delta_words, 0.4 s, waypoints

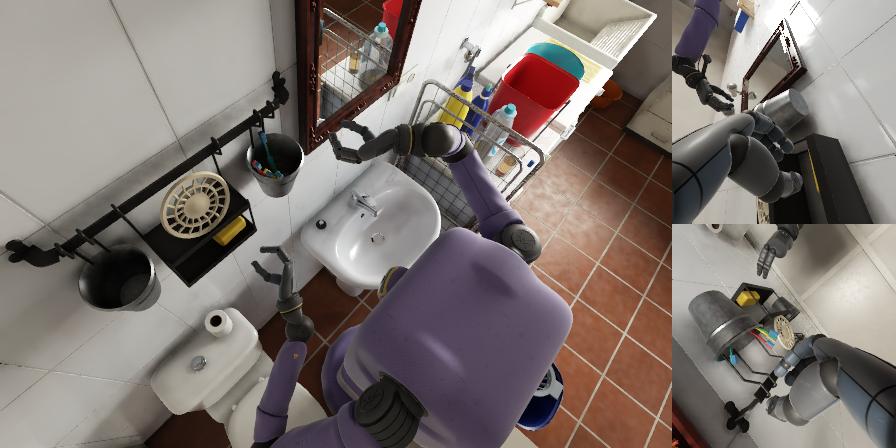R 52 606 531, -82 -9 57, -57 19 -80, 26, tips 16 20 106, 26 61 107, 7 61 107. L -129 862 340, -86 -22 46, -50 44 -74, 26, tips 17 -19 106, 26 -61 106, 7 -61 106. Camera 2173, 6 89 45, 100 -7 0

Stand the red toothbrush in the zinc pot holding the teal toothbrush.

done
